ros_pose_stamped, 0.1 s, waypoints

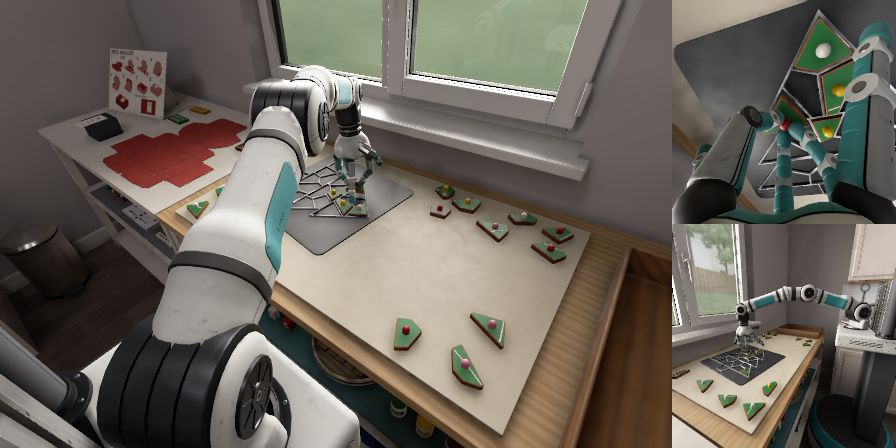R 714 328 65, 2 -8 -100, -24 97 -8, 11, tips 0 -14 147, 107 -35 135, 8 11 146, -8 11 146, -103 -33 137. Base. Camera 44 -211 613, 56 53 -63, 64 -76 -7
pose: {position: {x: 0.7139, y: 0.3284, z: 0.0650}, orientation: {x: -0.121, y: 0.992, z: -0.039, w: 0.005}}
gripper: {position: 0.0110}
thumb: {thumb_x: 0.0000, thumb_y: -0.0136, thumb_z: 0.1465}
index: {index_x: 0.1069, index_y: -0.0351, index_z: 0.1345}
middle: {middle_x: 0.0080, middle_y: 0.0111, middle_z: 0.1464}
ring: {ring_x: -0.0078, ring_y: 0.0107, ring_z: 0.1462}
little: {little_x: -0.1027, little_y: -0.0329, little_z: 0.1374}
base: {forward: 0.0000, left: 0.0000, turn_left: 0.000}

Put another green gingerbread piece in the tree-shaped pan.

pose: {position: {x: 0.7137, y: 0.3281, z: 0.0659}, orientation: {x: -0.126, y: 0.991, z: -0.041, w: 0.007}}
gripper: {position: 0.0000}
thumb: {thumb_x: 0.0000, thumb_y: -0.0109, thumb_z: 0.1453}
index: {index_x: 0.1071, index_y: -0.0353, index_z: 0.1345}
middle: {middle_x: 0.0068, middle_y: 0.0088, middle_z: 0.1449}
ring: {ring_x: -0.0065, ring_y: 0.0086, ring_z: 0.1452}
little: {little_x: -0.1025, little_y: -0.0328, little_z: 0.1375}
base: {forward: -0.0002, left: 0.0001, turn_left: 0.000}
